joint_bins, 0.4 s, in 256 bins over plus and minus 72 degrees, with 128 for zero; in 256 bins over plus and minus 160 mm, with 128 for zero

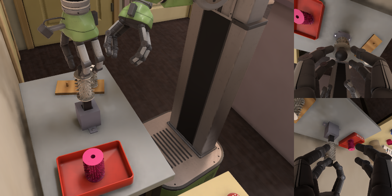R joints -49 -32 27 120 14 -89 -46, 373 59 196, 57 35 -74, -51 86 1, 56, tips 18 -36 146, 18 36 146, -18 36 146, -18 -36 147. L joints -18 -13 80 39 129 136 -115, 495 61 204, 0 0 -100, 14 -99 0, 36, tips 19 24 146, 18 -28 146, -18 -26 146, -18 22 146. Torso joints 792. Base. Camera 682 576 591, -46 -58 -67, -82 56 7

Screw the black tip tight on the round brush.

128 128 128 128 128 128 128 114 128 128 128 128 128 128 128 128 128 128 128 128 128 127 128 129 128 128 128 73 128 128 128 128 133 129 128 133 129 128 129 129 128 128 128 128
